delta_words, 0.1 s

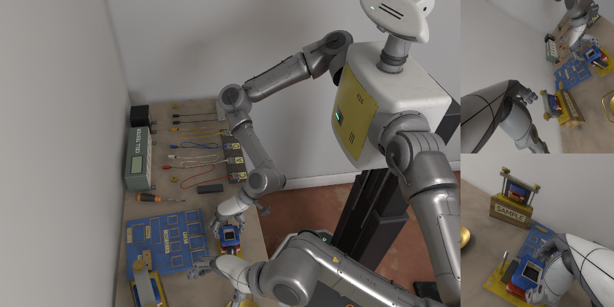R -4 1010 628, 1 99 -14, -99 0 -12, 58, tips 12 13 134, 25 87 136, 6 87 136, -12 47 60. L -32 768 318, -44 87 -24, 61 9 -79, 104, tips 9 10 133, 25 -112 135, 6 -113 135, -11 -113 131. Base. Camera 1109, 0 71 70, 100 0 0

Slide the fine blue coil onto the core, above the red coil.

R down 2 close 15t502522497i499489499m500489498r500500500 Lt500500500i500500500m500500500r500500500 B500500500
